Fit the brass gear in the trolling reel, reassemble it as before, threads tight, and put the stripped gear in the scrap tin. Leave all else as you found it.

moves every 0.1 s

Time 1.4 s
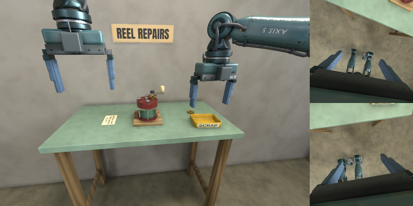C521 R546543342501600499597500522110e597504289 L459525324500600500597500522110e428487258 E487522

hold
B503500500
B509498499
B519496497
B529495496
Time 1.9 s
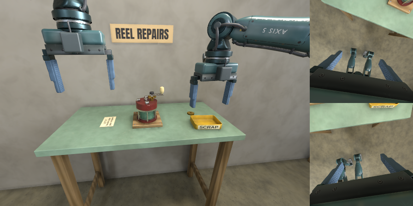C521 R546543342501600500597500522110e597504288 L459525324500600500597500522110e428487257 E487522

B537494495
B545492494
B551491493
B557490492
B561489492
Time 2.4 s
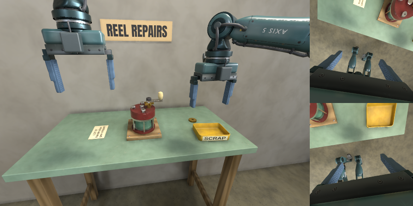C521 R546543342501600499597500522110e597504286 L459525324500600500597500522110e428487254 E487522

B564489491
B566488491
B566488491
B565488491
B563489491
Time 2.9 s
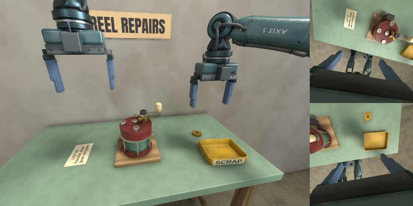C521 R546543342501600499597500522110e597504286 L459525324500600500597500522110e428487254 E487522

B560490492
B555491493
B548491494
B541492494
B533494495
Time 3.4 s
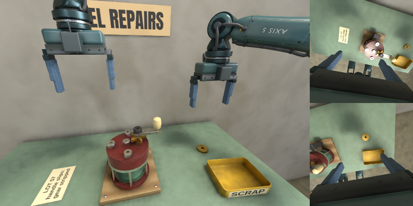C521 R546543342501600499597500522110e597504287 L459525324500600499597500522110e428487256 E487522

B525496496
B516498498
B507499499
hold
hold
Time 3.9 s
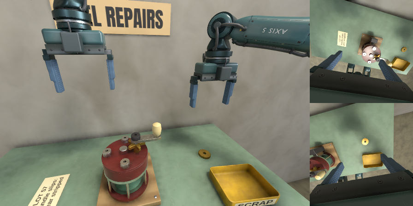C521 R546543342501600499597500522110e597504290 L459525324500600500597500522110e428487258 E487522

hold
hold
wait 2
E504507
E516529
E531559
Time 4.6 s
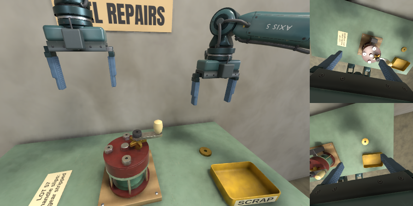C523 R548542341501600499598500520110e598503287 L461524325500600500598500520110e429486259 E488524

E543581
E544583
E534563
hold
hold
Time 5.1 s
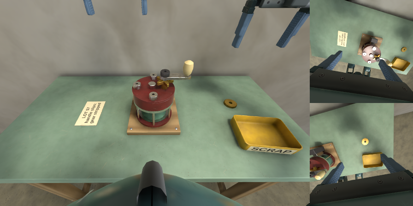C544 R570533332500600499600500501110e609493270 L481515333500600500600500501110e437477275 E499545

hold
hold
hold
hold
R500499500500502500460 L497500500500498500460
R498497500500512500460 L484501497500488500460e483501498
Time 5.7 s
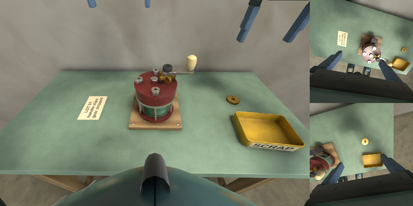C545 R571532332500600499600500499109e609493269 L482515334500600500600500501107e437476276 E500546

R495494499501525500460 L467502495500476500460e468501493
R490491498501538500460 L451503492500464499460e456503488
R487491498500547501460 L442506490500455500460e448507486
R483493498500551501460e490491501 L439510490500451500460e448512484
R480494497500553500460e490493502 L439514491500450500463e450516484
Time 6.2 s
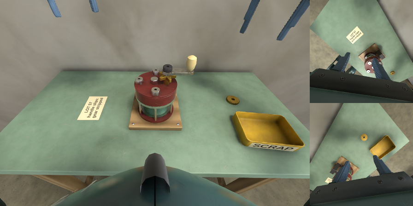C545 R566529331500600500580500440069e604488268 L459517330500600500581500558066e413480269 E500546

R478495496500553500468e490494504 L442521491500450500500e452523486
R476495495500552501500e488492502 L449528491499452500500e455528489
R477497495500552501500e488493503 L465530494499459500500e469523492
R477498496500552501500e489495504 L483527497500470500500e482515496
R477499496500553501500e487493504 L494516499500484501500e491508499
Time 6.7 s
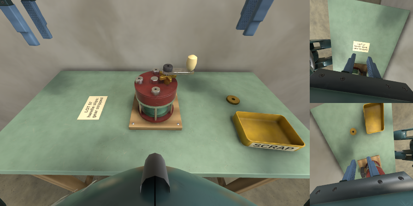C545 R553526328500600500483500401032e598484269 L433531325500600500505500600034e393492263 E500546

R476499496500553501500e486493503
R476498496500553501500e485492502 L500500500500499500500
R476498496500553501500e486494504
R476499496500553500500e486494504
R476501496499552501500e485495503
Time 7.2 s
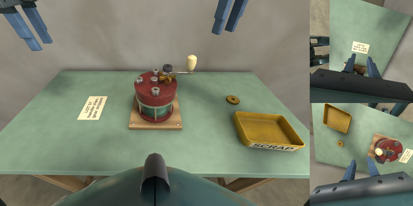C545 R541525326500600500412501453032e590480271 L433533325500600500500500600034e392492263 E500546

R476501495500552501500e485495503
R476500496500552500500e484494502
R476501496500552501500e484495503
R477502496500553501500e486497504
R477503495499553501500e484496503
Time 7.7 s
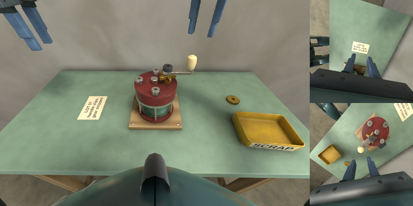C545 R527526324500600500412500548032e581477273 L433533325500600500500500600034e392492263 E500546

R476503496500553501500e483496503
R476503496500553500500e482496502
R478504496500552500500e483497502
R481505497500552501500
R484506497500551501500
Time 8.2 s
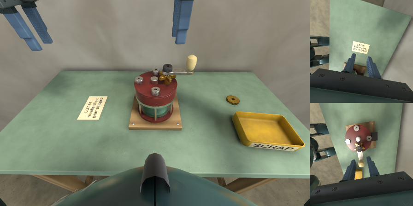C545 R514528321500600500503500600032e572475273 L433533325500600500500500600034e392492263 E500546

R489507498500543501500
R493508499500532501500
R497508500499517500500
R499508500
R500505500500501500500
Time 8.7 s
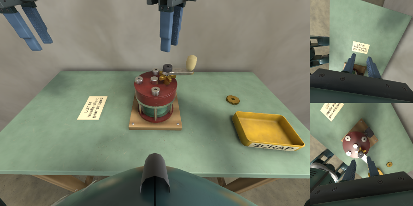C545 R510533321501600500550500587032e566473270 L433533325500600500500500600034e392492263 E500546

hold
hold
hold
R500511499
R499522498
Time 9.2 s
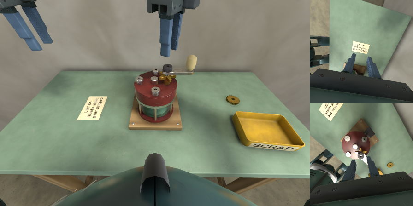C545 R510536320500600500550500587032e566473271 L433533325500600500500500600034e392492263 E500546

R499526499
R500524500
R500518500
R500511500
R500505500
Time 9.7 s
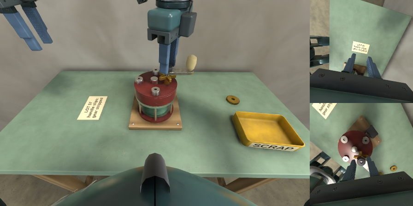C545 R510546320500600500550500587032e566474273 L433533325500600500500500600034e392492263 E500546

hold
hold
R500500500500475499468
R500500500500450499500
R500500501499442500500
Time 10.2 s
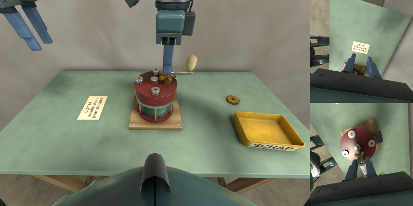C545 R510546320501600500504500600023e569477276 L433533325500600500500500600034e392492263 E500546

R500500501499442500500e512514515
R500500501500442500500
R500500501500442500500
R500500501500442500500
R500500501500441500500
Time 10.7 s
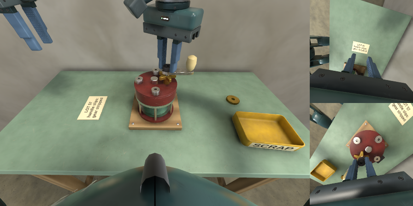C545 R510546320501600500412501548022e576485285 L433533325500600500500500600034e392492263 E500546

R500499501500442500500
R500499501500442500500e505514511
R500499501500442500500
R500499501500441500500
R500499501500441500500
